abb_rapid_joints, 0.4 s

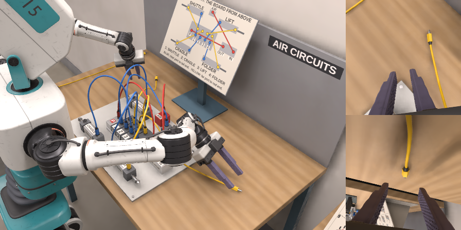R joints 95 35 -122 86 54 -91 -51, 576 -407 47, 28 -73 -63, 94 35 0, 61. L joints 104 39 -114 86 78 -76 -71, 598 303 90, 30 28 -91, 84 -52 11, 27. Torso joints 383. Base. Camera -70 -924 1000, 45 62 -64, 81 -59 0
T_ROB_R: MoveAbsJ [95.5,34.7,-122.4,86.3,53.7,-90.7,-50.8], vmax, fine, tool0;
T_ROB_R: g_MoveTo 61.5;
T_ROB_L: MoveAbsJ [104.4,38.6,-113.8,86.3,77.8,-76.5,-70.6], vmax, fine, tool0;
T_ROB_L: g_MoveTo 27.5;
Set_torso [383.5];
Set_base [0.0,0.0,0.0];

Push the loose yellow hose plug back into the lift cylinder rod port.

T_ROB_R: MoveAbsJ [95.3,34.7,-122.4,86.2,53.6,-90.6,-50.7], vmax, fine, tool0;
T_ROB_L: MoveAbsJ [102.9,34.4,-120.1,84.6,62.5,-70.7,-71.6], vmax, fine, tool0;
Set_torso [385.0];
